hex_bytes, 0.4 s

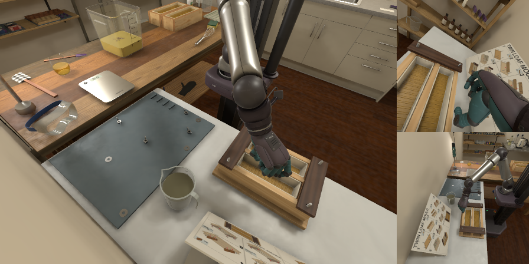R 221 473 281, 2 100 0, 65 -2 -76, 29, tips 16 14 114, 17 73 108, 6 44 74, -10 41 66, -21 39 60. Base. Camera 625, 4 76 65, 100 -5 0

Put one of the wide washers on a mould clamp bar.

4C74618088097E8A1AC568038297FD8087E67FA800800800800800800800800800800800800
